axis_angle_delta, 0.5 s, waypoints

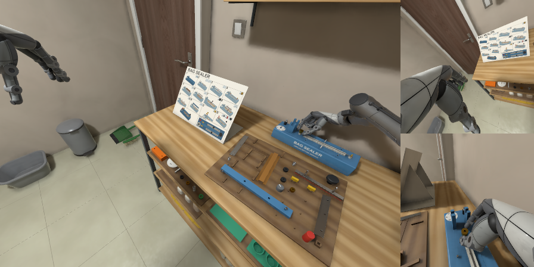R 763 -458 85, -5 53 -85, 99 16 4, 10, tips 15 32 134, 17 69 135, 7 47 79, -11 44 71. L 474 399 413, 0 0 -100, -100 0 0, 104, tips 9 10 133, 25 -112 135, 6 -113 135, -11 -113 131. Base. Camera 141 5 569, 76 5 -65, 6 -100 0

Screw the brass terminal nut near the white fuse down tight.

right position: 0.0 0.0 0.1; rotation: -0.50 0.83 -0.24 0.3; gripper: 1.0; thumb: 0.0 0.0 0.0; index: 0.0 -0.1 0.0; middle: 0.0 0.0 0.0; ring: 0.0 0.0 0.0
left position: -0.2 0.0 0.1; rotation: 0.08 -1.00 0.06 0.1
base: 0.0 0.0 0.0
